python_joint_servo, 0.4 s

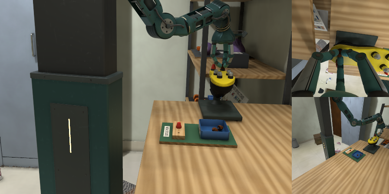R joints 47 32 79 24 -73 143, 485 -368 1014, 7 -7 -99, -98 17 -8, 9, tips 0 -14 153, 9 5 152, -12 7 152. Torso joints 814. Base. Camera -880 -432 1207, 93 28 -25, 29 -96 1
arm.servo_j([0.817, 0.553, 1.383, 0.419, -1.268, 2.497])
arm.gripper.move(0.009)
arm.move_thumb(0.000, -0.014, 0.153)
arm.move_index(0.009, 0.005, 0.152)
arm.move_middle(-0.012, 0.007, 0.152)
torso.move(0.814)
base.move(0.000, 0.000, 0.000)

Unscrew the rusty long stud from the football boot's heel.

arm.servo_j([0.873, 0.742, 1.043, 0.716, -1.662, 1.636])
arm.gripper.move(0.000)
arm.move_thumb(0.000, -0.003, 0.147)
arm.move_index(-0.003, -0.002, 0.144)
arm.move_middle(0.000, -0.001, 0.145)
